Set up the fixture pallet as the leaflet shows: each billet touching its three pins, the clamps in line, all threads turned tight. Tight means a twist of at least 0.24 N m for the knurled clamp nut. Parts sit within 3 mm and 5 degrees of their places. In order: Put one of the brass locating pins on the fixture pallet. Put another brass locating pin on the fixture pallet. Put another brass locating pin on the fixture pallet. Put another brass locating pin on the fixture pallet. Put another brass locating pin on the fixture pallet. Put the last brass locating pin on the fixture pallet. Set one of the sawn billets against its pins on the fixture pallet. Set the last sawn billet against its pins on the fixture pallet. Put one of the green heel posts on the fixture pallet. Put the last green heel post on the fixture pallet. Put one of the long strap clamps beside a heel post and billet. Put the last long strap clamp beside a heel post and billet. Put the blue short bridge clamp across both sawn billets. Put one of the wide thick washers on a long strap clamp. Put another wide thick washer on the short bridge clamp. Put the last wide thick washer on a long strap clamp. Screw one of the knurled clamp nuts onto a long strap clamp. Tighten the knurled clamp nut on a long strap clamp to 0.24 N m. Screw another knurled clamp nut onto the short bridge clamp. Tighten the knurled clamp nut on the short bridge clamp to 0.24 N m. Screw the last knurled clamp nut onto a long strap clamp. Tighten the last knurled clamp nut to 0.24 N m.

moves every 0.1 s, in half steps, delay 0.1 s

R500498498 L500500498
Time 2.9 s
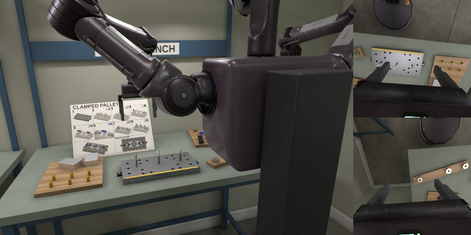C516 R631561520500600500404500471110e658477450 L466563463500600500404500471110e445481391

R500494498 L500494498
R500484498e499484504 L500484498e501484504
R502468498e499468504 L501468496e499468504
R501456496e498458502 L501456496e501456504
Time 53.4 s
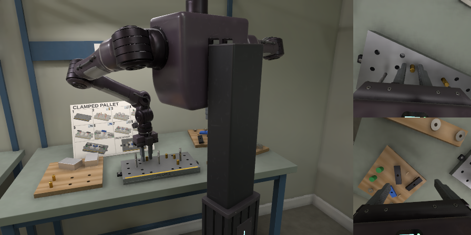C516 R551591562500600500442500419110e617501536 L465626506500600500581500559029e416520463

L488446490
L469448478
L443462466
L420482454
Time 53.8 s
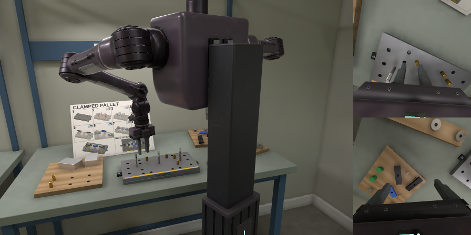C516 R552591562500600500442500419110e617501536 L458616502500600500581500559029e410513456

L408494445
L407496443e462474422
L406494445
L406494445
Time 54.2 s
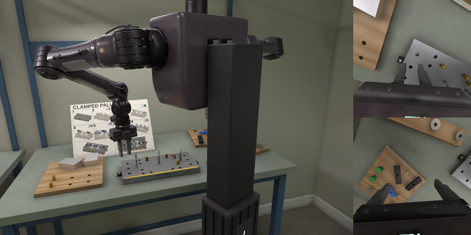C516 R551590562500600500442500419110e617501536 L437614491500600500581500559029e401508438

L407496443
L405496443
L406496445
L406496445
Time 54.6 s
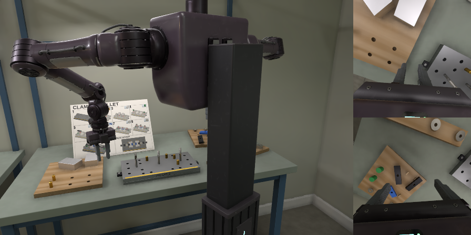C516 R552590562500600500442500419110e617501536 L416614479500600500581500559029e397504419

L405496443e501484440
L406496445
L406496445
L408496445
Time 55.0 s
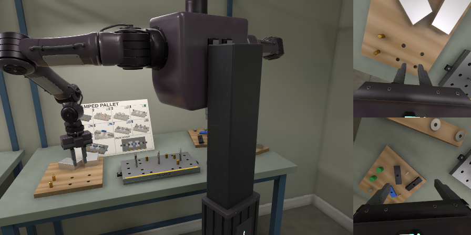C516 R551590562500600500442500419110e617501536 L395613467500600500581500559029e398502405

L410496446
L415500449
L434512461
L462528478
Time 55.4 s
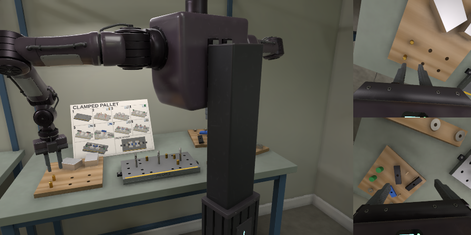C516 R551590562500600500442500419110e617501536 L377614457500600500581499559029e399502399

L485528489
R502500500 L495512497
hold
hold
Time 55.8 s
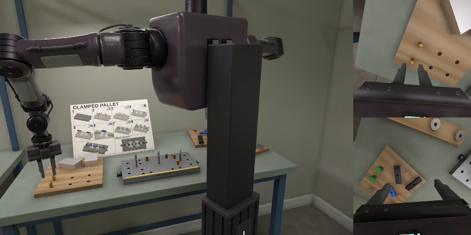C516 R551590562500600500442500419110e617501536 L375618455500600500581500559029e399503400

hold
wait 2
L502498500
hold
L502498500
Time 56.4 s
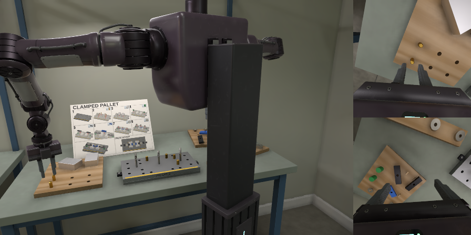C516 R551590562500600500442500419110e617501536 L375617456500600500581500559029e399503400

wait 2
L502516500
L502532500
L502536498
L502534498
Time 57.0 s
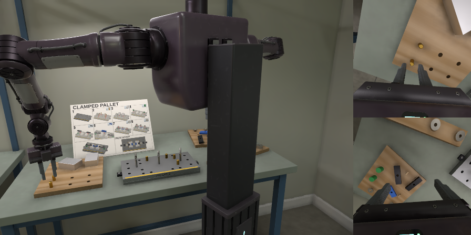C516 R551590562500600500442500419110e617501536 L375622456500600500581500559029e399506403

L503530497
L503526497
L502514500
hold
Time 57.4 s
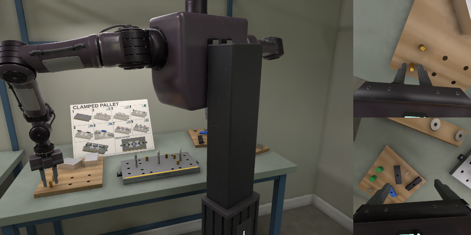C516 R551590562500600500442500419110e617501536 L375629455500600500581500559029e398508406

hold
L502498498500500500471
hold
hold
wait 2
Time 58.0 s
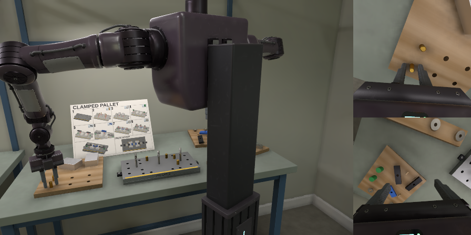C516 R551590562500600500442500419110e617501536 L375629455500600500581500559022e398508406

hold
hold
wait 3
L502476500
L506454501
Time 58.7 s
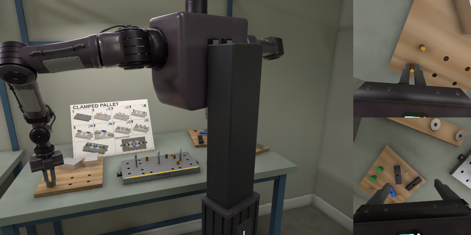C516 R551590562500600500442500419110e617501536 L375628455500600500581500559011e399507405

L523448509
L546456521
L571472535
L590488547
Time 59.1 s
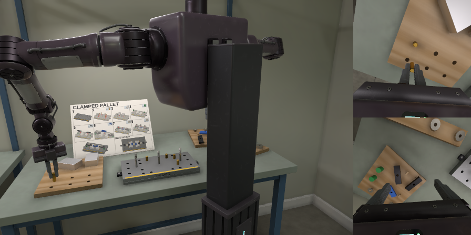C516 R551590562500600500442500419110e617501536 L382618459500600500581500559011e399504402

L600494552
L599496550
L599496550
L599496548e496506564
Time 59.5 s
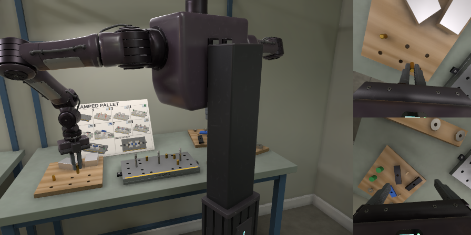C516 R551591562500600500442500419110e617501536 L403617471500600500581500559011e398506410

L599496548
L597494550
L599496550
L597496548
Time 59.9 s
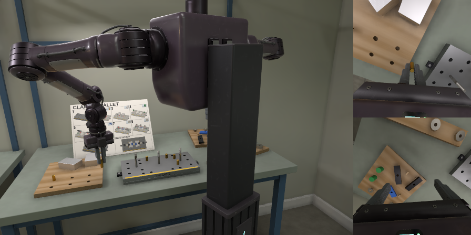C516 R551590562500600500442500419110e617502536 L425616482500600500581500559011e398509427

L597496548
L597496550
L594498547e535514591
L585502542
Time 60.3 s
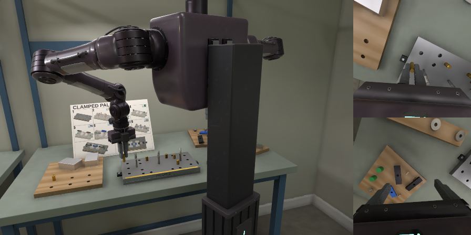C516 R551590562500600500442500419110e617502536 L447616493500600500581500559011e404513446

L559518528
L532532513
L511532502
L500526498
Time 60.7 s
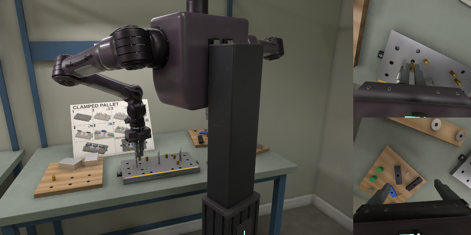C516 R552591562500600500442500419110e617501536 L458621499500600500581500559011e410518454

L497526497
L500526498
L502516498
hold
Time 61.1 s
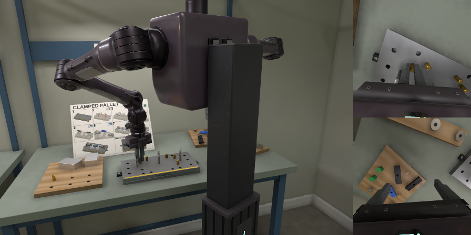C516 R551590562500600500442500419110e617501536 L458627499500600500581500559011e411521455

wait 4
L499500496
hold
hold
L499500496500500500518
hold
hold
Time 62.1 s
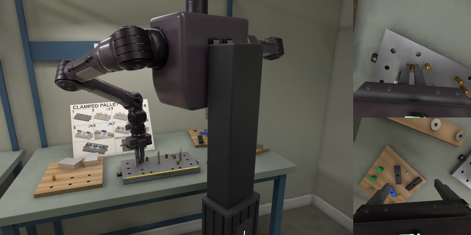C516 R552591562500600500442500419110e617501536 L458627499500600500581500559011e411521454

hold
hold
hold
L502484498
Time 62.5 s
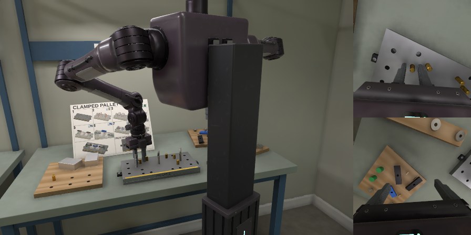C516 R551591562500600500442500419110e617501536 L458627499500600500581500559029e411521454

L500458498
L486446493
L466448483
L437462475
